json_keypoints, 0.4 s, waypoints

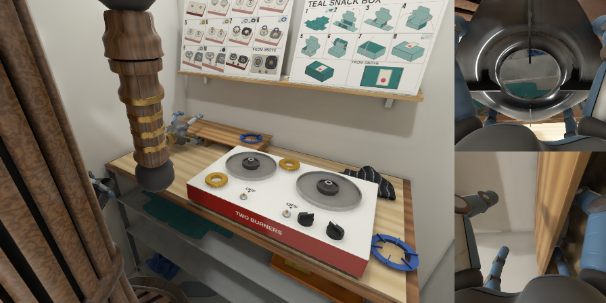R 784 -127 896, 96 -27 -5, 15 69 -71, 150, tips 0 -85 179, 86 0 179, 0 85 179, -84 0 179. L 220 166 805, 14 -10 -98, -17 98 -13, 195, tips 0 126 167, 127 0 167, 0 -127 167, -127 0 167. Base. Camera -374 -473 1362, 88 11 -47, 12 -99 -1
{"right": {"points": [668.1, -95.0, 902.4, 770.5, -185.6, 956.4, 796.6, -68.6, 836.0], "thumb": [0.0, -84.7, 178.7], "index": [86.1, -0.4, 178.9], "middle": [0.0, 84.8, 179.0], "ring": [-84.1, 0.1, 179.0]}, "left": {"points": [202.6, 178.2, 923.5, 201.2, 271.3, 791.8, 237.8, 60.8, 818.8], "thumb": [0.0, 126.4, 167.2], "index": [126.6, 0.2, 167.4], "middle": [0.1, -126.9, 167.5], "ring": [-126.8, 0.2, 167.4]}, "base": [0.0, 0.0, 0.000]}

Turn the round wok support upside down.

{"right": {"points": [685.4, -93.4, 901.7, 789.6, -181.5, 955.6, 813.6, -64.3, 836.6], "thumb": [0.0, -84.9, 178.6], "index": [84.6, -0.1, 178.2], "middle": [0.6, 84.1, 179.2], "ring": [-84.4, 0.1, 179.0]}, "left": {"points": [201.7, 177.6, 924.6, 200.6, 270.9, 793.1, 237.1, 60.3, 819.9], "thumb": [-6.0, 84.4, 178.2], "index": [59.6, -0.7, 180.4], "middle": [1.1, -61.9, 180.5], "ring": [-63.8, -0.8, 179.4]}, "base": [-0.1, -0.1, 0.000]}
